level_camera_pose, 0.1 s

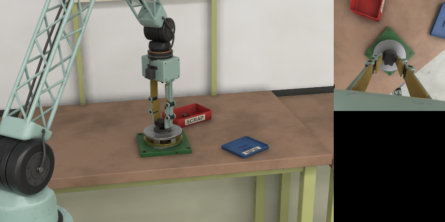R -39 766 1907, 0 100 0, 69 0 -73, 54. Base. Camera 871, -1 36 93, 100 3 0
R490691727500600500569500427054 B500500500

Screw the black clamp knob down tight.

R490691727500600500538500408048
